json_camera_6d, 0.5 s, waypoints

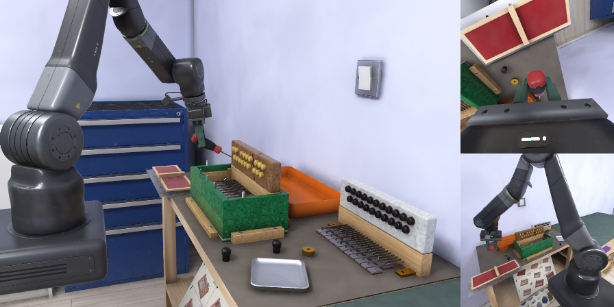R -90 -41 1285, 14 91 40, -5 -40 92, 32. Base. Camera 387, 1 -97 -23
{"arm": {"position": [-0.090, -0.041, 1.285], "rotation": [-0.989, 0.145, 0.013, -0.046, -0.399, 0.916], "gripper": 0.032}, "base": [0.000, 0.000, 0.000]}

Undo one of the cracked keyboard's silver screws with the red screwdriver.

{"arm": {"position": [-0.073, -0.100, 1.251], "rotation": [-0.803, -0.596, -0.026, 0.253, -0.380, 0.890], "gripper": 0.000}, "base": [0.000, 0.000, 0.000]}
